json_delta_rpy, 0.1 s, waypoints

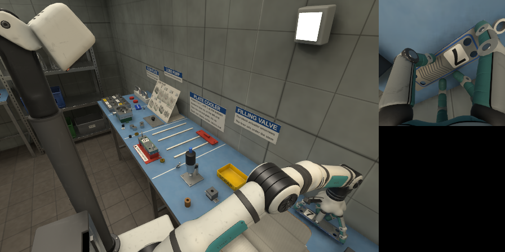R 762 -42 44, 0 0 -100, 99 17 0, 50, tips 0 -32 146, 89 -29 145, 18 28 146, -18 28 146, -90 -29 145. Base. Camera 47 -207 786, 39 77 -51, 89 -45 0

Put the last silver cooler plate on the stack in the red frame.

{"arm": {"position": {"x": 0.1, "y": 0.3, "z": 40.5}, "rotation": {"roll": 0.0, "pitch": -0.2, "yaw": 0.0}, "grip": 0.22, "thumb": {"thumb_x": 0.0, "thumb_y": 8.5, "thumb_z": -3.1}, "index": {"index_x": 0.1, "index_y": 0.1, "index_z": -0.2}, "middle": {"middle_x": -2.3, "middle_y": -6.1, "middle_z": -1.9}, "ring": {"ring_x": 2.1, "ring_y": -6.3, "ring_z": -1.9}, "little": {"little_x": 0.2, "little_y": 0.2, "little_z": 0.1}}, "base": {"forward": 0.0, "left": 0.2, "turn_left": 0.0}}
